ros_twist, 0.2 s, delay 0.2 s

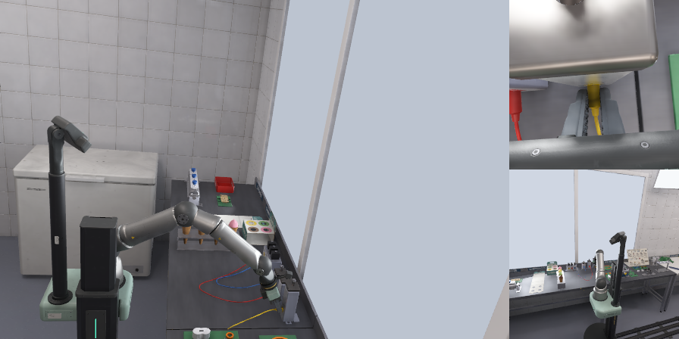R -135 -712 54, 0 -44 -90, -100 0 0, 12. Base. Camera -1538 -220 1188, 92 -20 -35, -16 -98 13

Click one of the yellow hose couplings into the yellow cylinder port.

twist: {linear: {x: 0.000, y: 0.000, z: 0.000}, angular: {x: 0.00, y: 0.00, z: 0.00}}
gripper: {position: 0.000}
cmd_vel: {linear: {x: 0.000, y: 0.000}, angular: {z: 0.00}}
